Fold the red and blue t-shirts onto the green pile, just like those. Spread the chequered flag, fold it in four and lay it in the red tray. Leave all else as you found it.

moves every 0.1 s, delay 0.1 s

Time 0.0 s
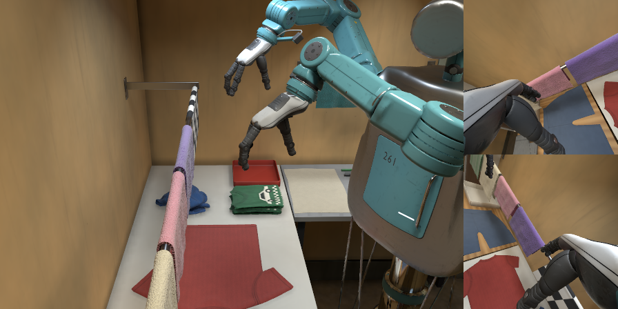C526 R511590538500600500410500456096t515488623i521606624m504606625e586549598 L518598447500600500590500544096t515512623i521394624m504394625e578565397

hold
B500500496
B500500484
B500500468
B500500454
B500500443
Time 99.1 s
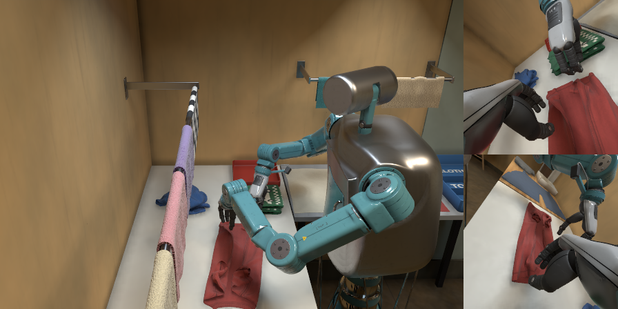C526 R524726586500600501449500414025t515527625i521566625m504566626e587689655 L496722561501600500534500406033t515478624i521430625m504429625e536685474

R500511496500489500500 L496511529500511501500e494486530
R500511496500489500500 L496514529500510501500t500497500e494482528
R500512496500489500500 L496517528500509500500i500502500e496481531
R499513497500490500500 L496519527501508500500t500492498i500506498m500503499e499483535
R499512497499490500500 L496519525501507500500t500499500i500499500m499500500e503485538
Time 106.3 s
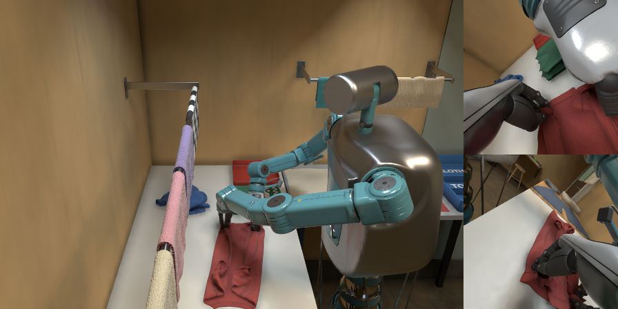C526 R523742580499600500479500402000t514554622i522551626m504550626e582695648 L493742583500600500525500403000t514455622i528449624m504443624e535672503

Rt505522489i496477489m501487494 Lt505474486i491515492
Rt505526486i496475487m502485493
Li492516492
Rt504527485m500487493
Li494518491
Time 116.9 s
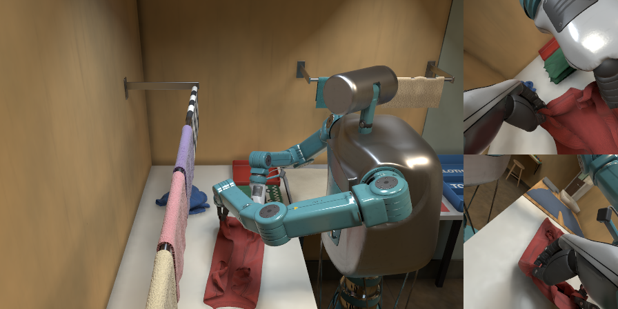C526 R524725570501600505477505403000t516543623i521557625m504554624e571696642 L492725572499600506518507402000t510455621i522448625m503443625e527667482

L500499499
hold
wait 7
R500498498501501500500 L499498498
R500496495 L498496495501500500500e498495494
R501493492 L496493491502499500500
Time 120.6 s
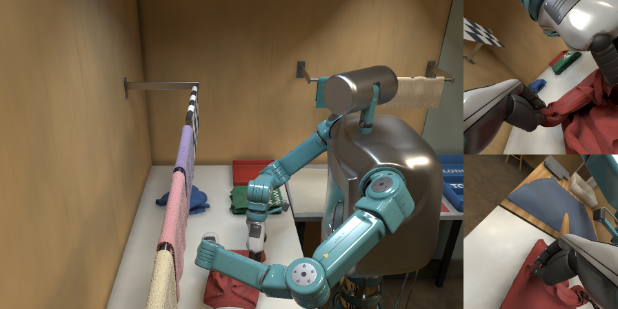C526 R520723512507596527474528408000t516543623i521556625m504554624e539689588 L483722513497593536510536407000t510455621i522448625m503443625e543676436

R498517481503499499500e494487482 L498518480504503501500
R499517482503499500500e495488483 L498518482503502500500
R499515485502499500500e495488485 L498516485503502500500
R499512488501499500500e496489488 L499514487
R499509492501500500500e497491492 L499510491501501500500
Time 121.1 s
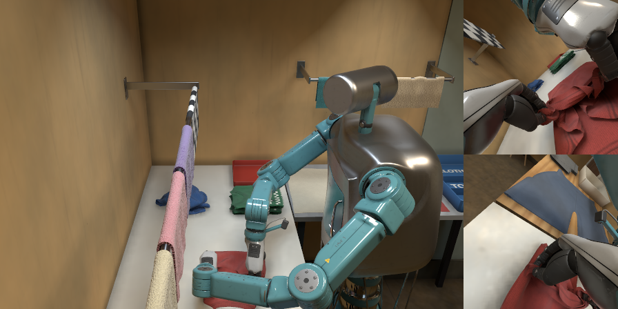C526 R519732503508594533477533409000t516543623i521556625m504554624e536683579 L482731503498591542505542410000t510455621i522448625m504443625e545680438

R499507495e498494494 L500507494501501500500
Re498497497
R500501499 L500501499
hold
hold
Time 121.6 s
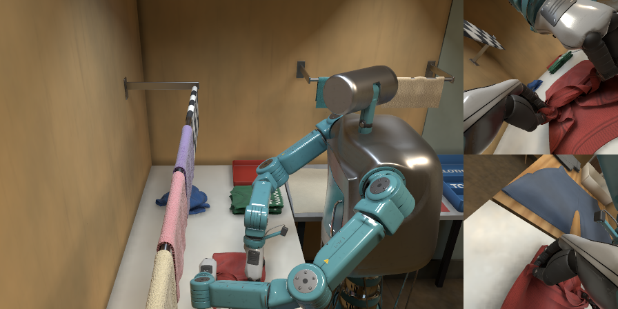C526 R518735501508594534477534409000t516543623i521556625m504554624e535680576 L482734501498590544504544410000t510455621i522448625m504443625e545682439

hold
R500500497 L499500498
R500499495e498493494 L499500495
R500499491e497490491 L499500492
R499499489e498490489 L499499490
R499500488e500492487 L499500488
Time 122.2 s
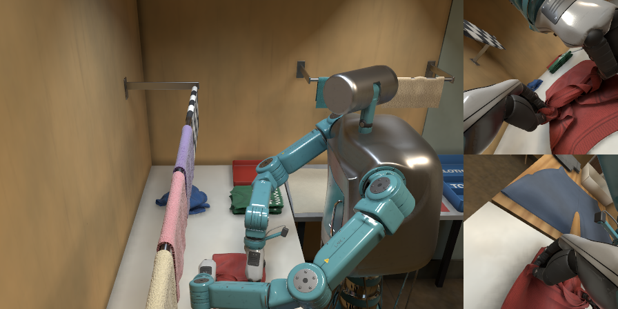C526 R519734498508594533477534409000t516543623i521556625m504554624e534678574 L482734499498590544504544410000t510455621i522448625m504443625e545681439

R498499487e500492486 L499500487
R498501487498499500500e501493489 L499501488
R497502488497499500500e501495492 L499502489
R497503489496499501500 L499504491
R497505490496500501500 L499506492
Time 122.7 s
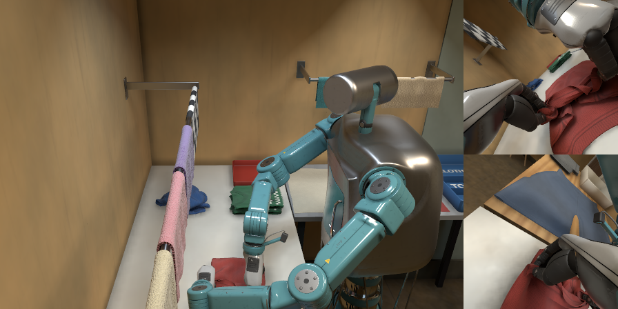C526 R518735492508595532478533408000t516543623i521556625m504554624e535674568 L481734492498590544504544410000t510455621i522448625m504443625e545680438

R498505492496500500500 L499506493
R498504494 L499504495
L500502498
hold
hold
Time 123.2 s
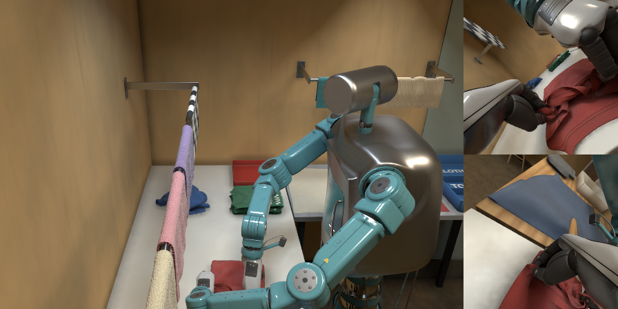C526 R516737488507596527478528407000t516543623i521556625m504554624e536675566 L481737489498590544504544410000t510455621i522448625m504443625e545681439

L500500500
hold
Rt501509497i500492497 L500500499t508478490i498517492m500511495
R500500499t500502499i500496499m501500500 Lt506490496i498509496m500507497
R500500498t500492501i500503500m500507501 L500499498t506508502i500495500m500497499
R500499497t499492501m500505501 L500499497t506511503i502494501m501498500
R500498497499500501500t500488502i500507501m500508501 L500498497499500500500t507513504i501492501m501496500
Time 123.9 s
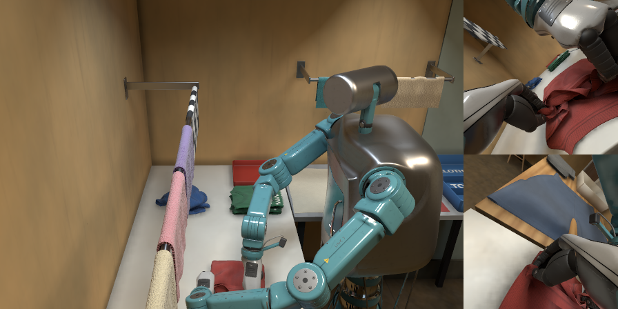C526 R516737488507596527478528407003t515539623i521557625m504557625e536675566 L481736489498590544504544410000t511458622i521445625m504442625e545681439

R500498497498500501500t500495501i500503500m500502500 L500498497497500500500t504510502i501493500
R500498497497500501500t500494500i500505500m500505500 L500498497495500500500t501507500i500494500m500494500
R501498497496500501500t500499500i500501500m500501500 L500498497495500500500t499501500i500498500m500498500
R501498498496500501500t500496500i500504500m500505500 L500498497494500499500t499503500i500497500m500496500
R500498499496500501500t500499500i500501500m500501500 L500497498494500499500t499500500i499500500m499500500
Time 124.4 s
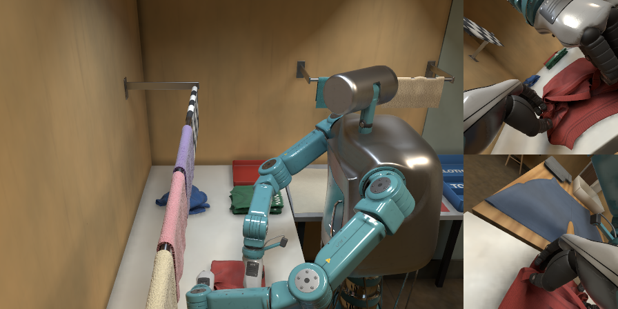C526 R517736486506597522477523405018t515530624i521563625m504563625e536676567 L481735487498593538504538407019t515470625i521436625m504437625e545679437

R500497498497500501500t500496500i500504500m500504500 L500496498494500500500t500504500i500496500m500496500
R500496498497500501500t500499500i500501500m500501500 L500496498495500500500t500500499i500499500m500500499
R500495499497501501500t500497500i500502500m500503500 L500495498495499500500t500503500i500497500m500497500
R500494499496502501500t500499500m500501500 L500495498495499499500t500501500i500500501m500499500
R500493499496501501500t500498500i500502500m500501500 L500493498495499499500t500502500i500498500m500498500e500490493
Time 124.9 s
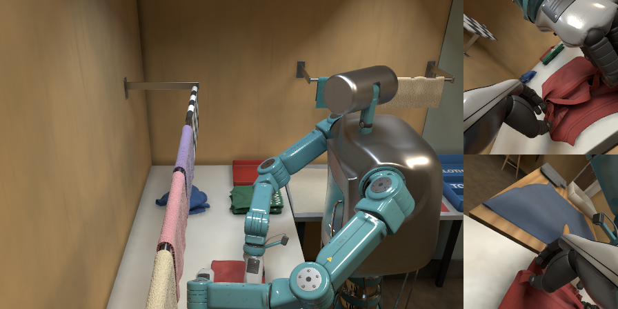C526 R516734485504599517476517404025t515527624i521567625m504567625e535677570 L481734486498596528505528404024t515473624i521433625m504434625e545676434

R500492499497501501500i500501500e494495506 L500492498495499500500i500501500
R500492500497501501500i500501500m500501500e494493506 L500491498494498500500t500501500i500499499m500499500
R501491499497502501500t500499500 L500491498494498500500i500499500
R501486506496503501500i500501500m500501500 L501486502494497499500t500501500m500499500
R501480515495506501500t500499500m500501500e490497526 L501480508494496499500
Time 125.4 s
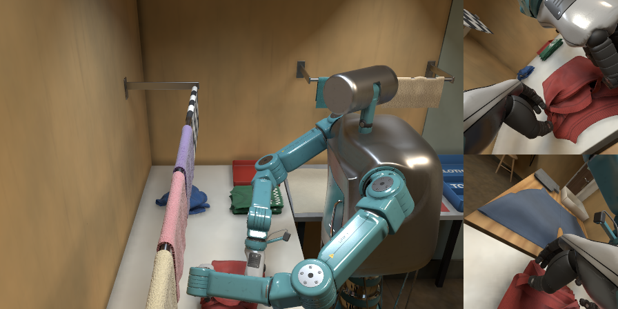C526 R517729484502599510473511404028t515526624i521568625m504568625e533675573 L481729484498598518508518402027t515474624i521432625m504432625e545671431

R501477522494508502500e488495533 L501477513494495499500t500501500i500499500m500499500
R503479525494508502500 L501479514493494499500
R503484525496507501500 L502483514494494499500
R503490526497506500500 L502488514496496499500
R503493527499506500500 L501493514497497499500
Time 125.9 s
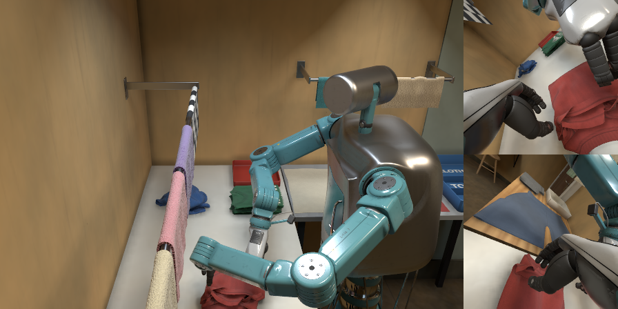C526 R518719496500600501461501408029t515525624i521569625m504569625e529674589 L482719490499600506517506402029t515475624i521431625m504431625e544665428

R504495527500505500500 L501494515498498500500
R504495528500505500500 L502495516499498500500
R503496529500505500500 L502496515499498500500
R503496530500505500500 L502496515499498500500
R504497530501505500500e503497528 L502496515499498500500e494494505
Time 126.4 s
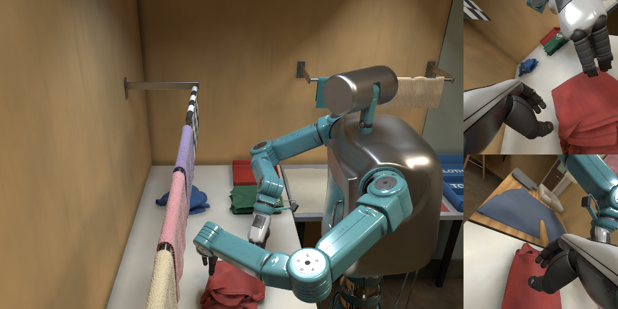C526 R520716510499600499452499412029t515525624i521569625m504569625e530676603 L483716498499600503521503402029t515475624i521431625m504431625e542663430

R505498531501504499500 L502497516499498499500
R504498531501504499500 L502498516499498499500
R503499528500504500500 L502500514499498500500
R503500524500504500500 L502499512499498500500
R503500518 L502499509
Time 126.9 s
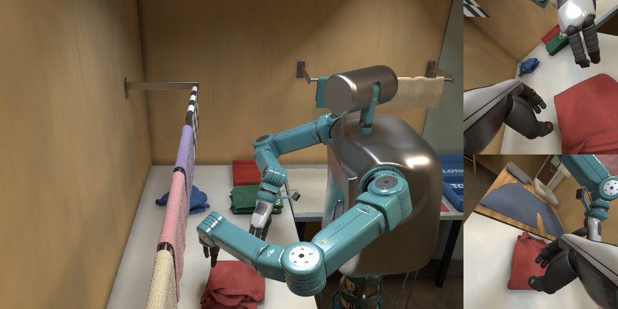C526 R522715526499600500445499416029t515525624i521569625m504569625e533675618 L484715506500600501525501403029t515475624i521431625m504431625e539661433

R502500513500502500500 L501500506
R501500507 L500500503
R500500503
hold
R500500500
hold
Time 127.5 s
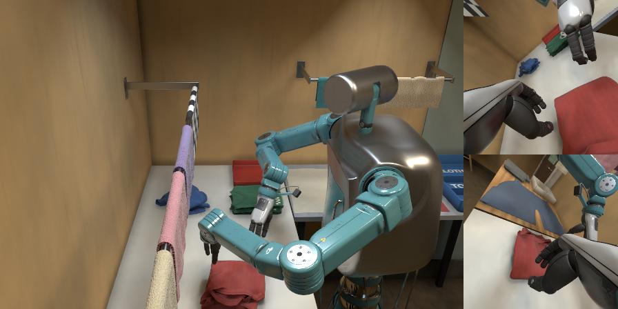C526 R523715531499600500443499418029t515525624i521569625m504569625e535675624 L484715508500600501526501403029t515475624i521431625m504431625e538661434

hold
R500500500501502500500 L500501501
R500501500500504500500t500499500i500501500 L500501503
R500502500500507500500 L500502505499501500500
R500502500500509499500m500501500 L500502506t500501500m500499500
R499502500500512500500 L501503507500502500500
R499503500500515500500 L501504508500502500500
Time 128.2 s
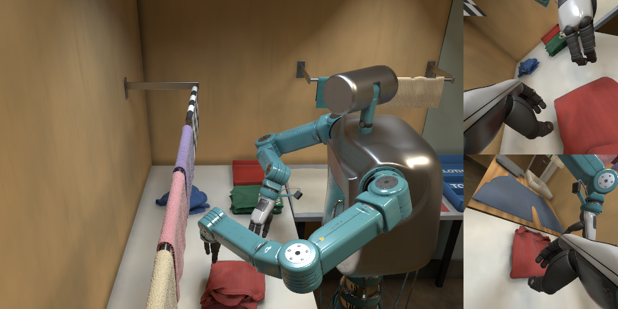C526 R523716531500600500434500425030t515524624i521570625m504570625e536678622 L484716510500600500525500403029t515475624i521431625m504431625e537662436

R500504500500516500500e500508489 L501504509500503500500
R500504500500516500500t500499500i500501500m500501500e500507488 L501504510500503500500
R499505500500516500500 L501505509500503500500
R499505499500516500500 L501505509500502500500
R499505500500517500500 L501505509500502500500
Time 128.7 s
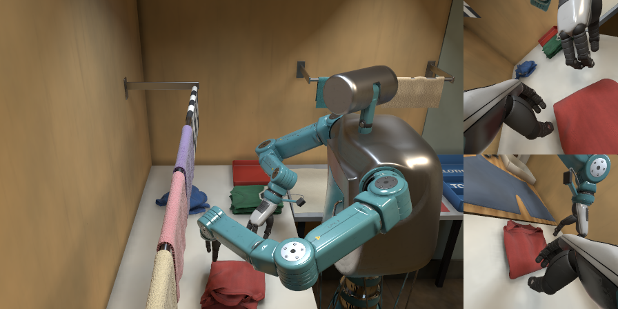C526 R522718531500600500417500444032t515524624i521570625m504571625e536681617 L485718514500600500520500402030t515476624i521431625m504430625e536663439

R500505500500516500500t501499500i500501500 L501505508500503500500
R500505500501516500500 L501505508500503500500
R500505500501516500500t500499500m500501500 L501505508500503500500i500499500
R499505499500517500500 L501505508
R499505500500517500500t500499500e502507485 L501505507500502500500
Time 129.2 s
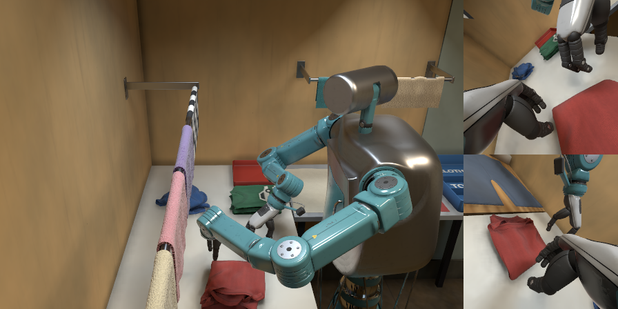C526 R522720531500600500404500471034t515523624i521571625m504571625e538687610 L485720519500600500516500401030t515476624i521431625m504430625e534665443

R499505500500516500500e502506485 L500505506500503501500
R499505500500516500500t500499500i500501500m500501500e503507485 L501505507500503500500t501501500
R500506500500516500500e505508485 L501505507500503500500
R500506500500516500500 L501506506500502500500t500501500
R500506498500516500500e500501484 L501506505500502500500
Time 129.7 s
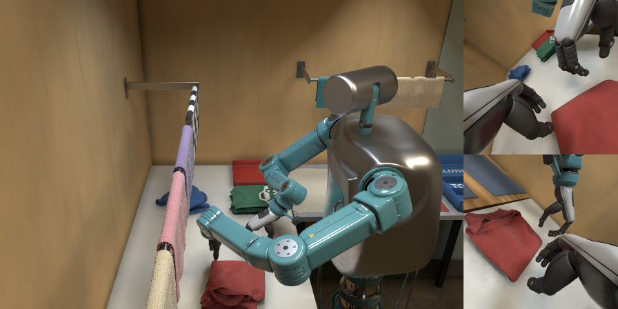C526 R522723531501600499400501501035t515522624i521572625m504572625e540691602 L486723522500600500511500401031t515476624i521430625m504430625e533666446

R499506498500516500500e484480486 L501506506500503500500
R499506499501516500500e475467486 L501506506500503500500
R498506500501517500500e478468484 L501507505500502500500
R499506499500517500500e485475483 L502507505500502500500
R499506498500516500500e490480483 L501506505500502501500
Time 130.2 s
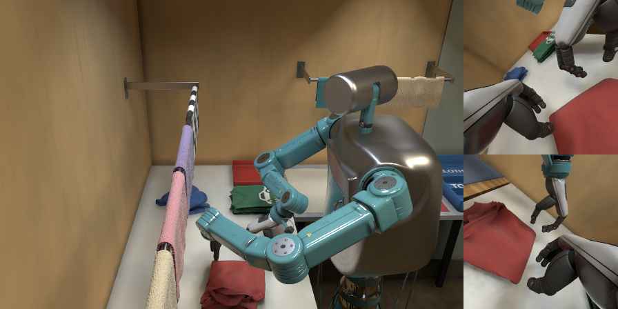C526 R521727530500600500405500530036t515522624i521572625m504573625e533682594 L486727525500600500506500400032t515477624i521430625m504430625e533668450

R499506498500516500500e493484482 L501506505500503500500
R499506497500517500500e496488483 L501507505500503500500
R499507497500517500500e498491483 L501507505500502500500
R499507496500516499500e499493484 L501507504500502500500
R499507496500515499500e500495485 L501507503500502500500
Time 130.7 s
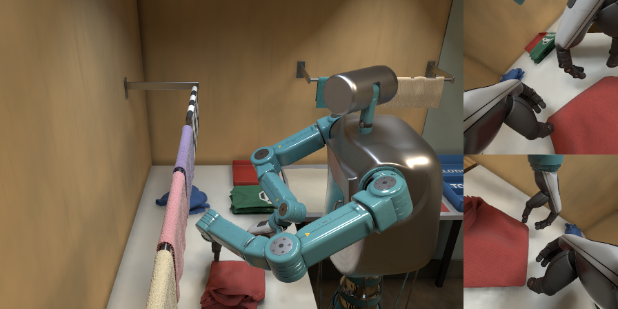C526 R521730529500600500418500557036t515522624i521572625m504573625e530674585 L487730528500600500502500400032t515477624i521430625m504430625e532670453

R499507497500515500500e502497486 L501507503500502500500
R500506498500513500500e503499489 L501506503500502500500
R500505498500510500500e502500491 L501505503500502500500
R500503498500507500500e501500494 L500504501
R500502498500505500500 L500502501
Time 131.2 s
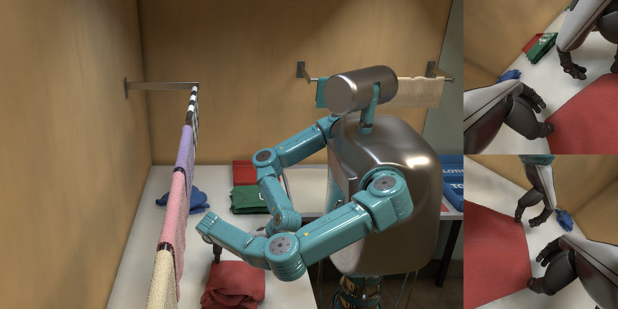C526 R520734528500600500436500577036t515522624i521572625m504573625e531673578 L487734530500600500498500400032t515477624i521430625m504430625e532672455

hold
hold
hold
R499504500 L500504500500501501500
R498507501 L500508499
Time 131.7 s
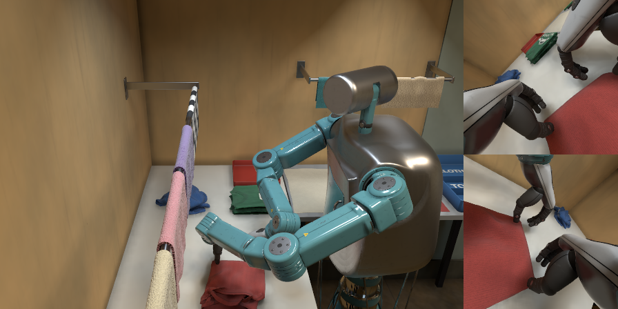C526 R520734527500600500438501579036t515522624i521572625m504573625e531673577 L487734530500600500498500400032t515477624i521430625m504430625e532672456

R497510501e504509502 L501510499
R497510501500500501500e506511502 L500510499
R498510500e506511501 L500510499500501500500
R498508500e504508501 L500508500
R499505500e502505501 L500505500
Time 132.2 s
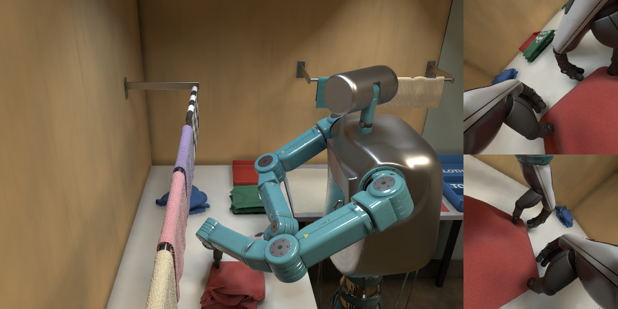C526 R519739527500600500438500579036t515522624i521572625m504573625e533678578 L488739529499600500496500400032t515477624i521430625m504430625e533675457

L500502500
hold
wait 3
R500502500 L500502499
R500504500e503506501 L500504499
R500505500e505509502 L499505500
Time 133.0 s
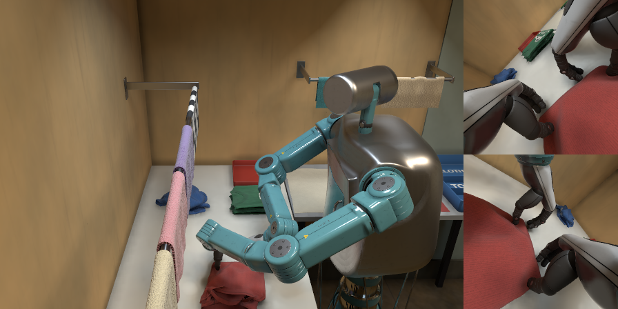C526 R519740527500600500438500578036t515522624i521572625m504573625e533678578 L488740529499600500496500400032t515477624i521430625m504430625e533675457

R500506500t500499501e505509502 L499506500
R500499500e499498500 L500500500
hold
hold
hold
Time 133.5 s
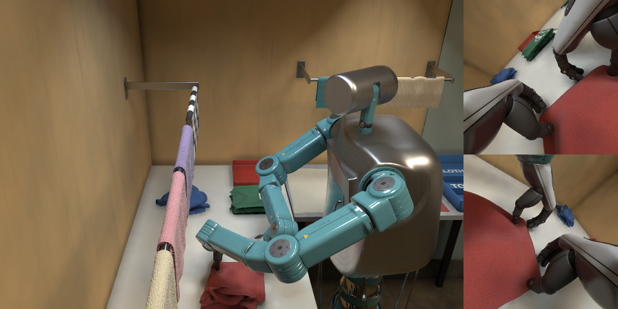C526 R519741528500600500438500578037t515521625i521572625m504573625e534680578 L487740529499600499496499400031t515477624i521430625m504430625e533675457

Lt500500501
hold
Rt500500499
hold
R500502500 L500502500
R500503500
R500503500m500499500 Lt500498499i500501500
